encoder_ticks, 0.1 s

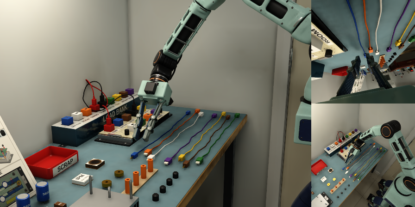R joints 12 53 5 92 49 56 45, 561 115 54, -1 69 -72, -100 -1 0, 23. Torso joints 377. Base. Camera 20 1166 479, 41 -87 -27, -91 -42 -1
2186,2652,2108,3091,2611,2683,2557,23,377,0,0,2048

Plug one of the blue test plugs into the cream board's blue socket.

2186,2659,2110,3091,2613,2680,2554,23,377,0,0,2048
